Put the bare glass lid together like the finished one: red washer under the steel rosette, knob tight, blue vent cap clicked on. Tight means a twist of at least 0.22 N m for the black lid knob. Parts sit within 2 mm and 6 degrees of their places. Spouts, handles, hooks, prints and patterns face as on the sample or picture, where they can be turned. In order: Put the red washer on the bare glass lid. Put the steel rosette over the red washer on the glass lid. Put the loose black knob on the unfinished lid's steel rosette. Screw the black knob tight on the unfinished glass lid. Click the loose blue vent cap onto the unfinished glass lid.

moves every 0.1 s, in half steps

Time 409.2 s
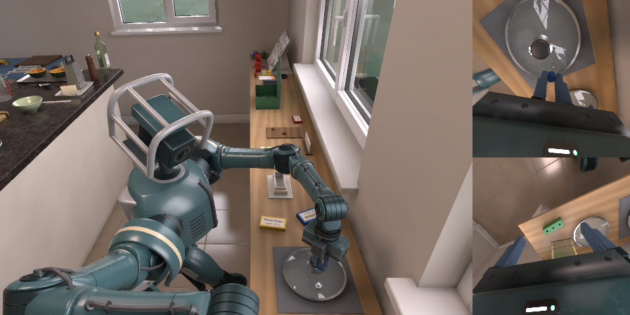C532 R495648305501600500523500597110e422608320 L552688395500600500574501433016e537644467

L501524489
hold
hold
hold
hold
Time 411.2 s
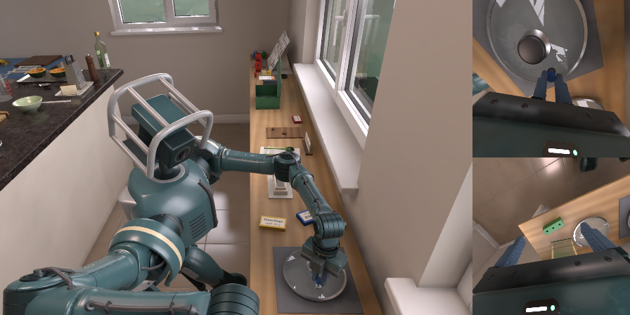C532 R495648305501600500523500597110e422608320 L552700394500600500574500433016e538651467

L500510500
L502510499
L500510500
L500510500
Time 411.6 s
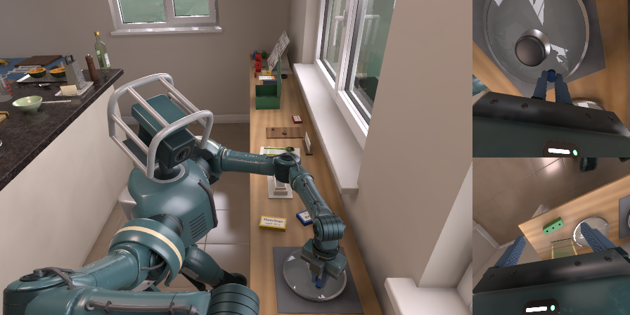C532 R495648305501600500523500597110e422608320 L552702394500600500574500433016e538652467

L500508500
hold
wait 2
L500502500
L500506500e500496500
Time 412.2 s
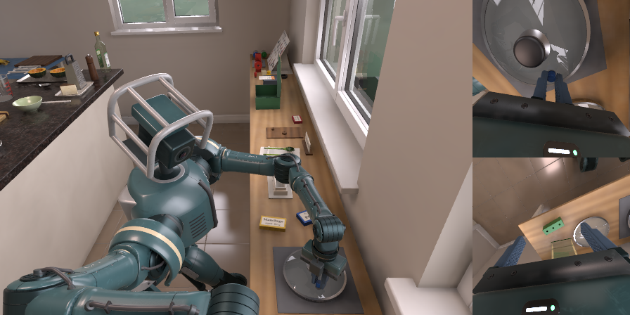C532 R495648305501600500523500597110e422608320 L552703394500600500574500433016e538652467

L500512500
L501516502
L501520502
L501526502
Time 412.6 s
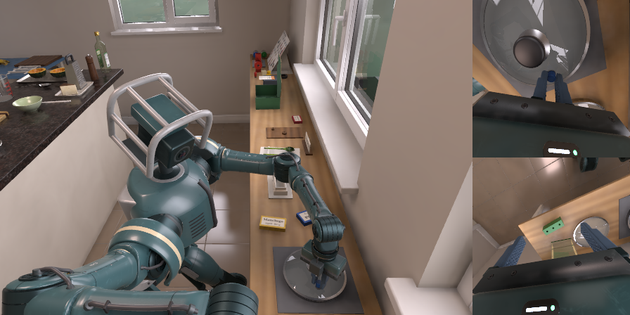C532 R494648305501600500523500597110e422608320 L552703394500600499574499433016e538652467

L501530502
L500534500
L500538500
L502502499500500500500
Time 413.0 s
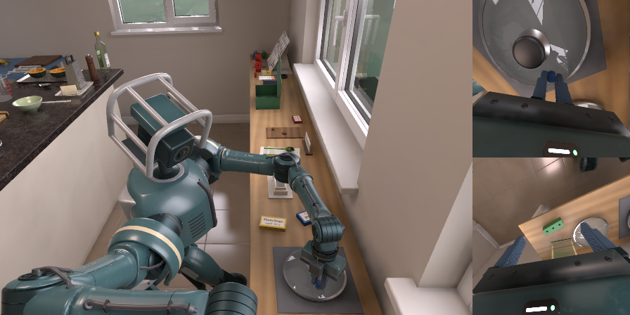C532 R494648305501600500523500597110e422608320 L552703393500600499574499433017e538652467

L501500502501500502500
hold
hold
hold
hold
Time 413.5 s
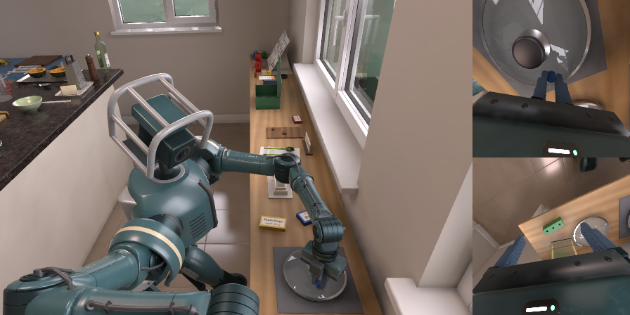C532 R495648305501600500523500597110e422608320 L552703394500600499574500433016e538652467

L498496501
L498492501
hold
L500492500
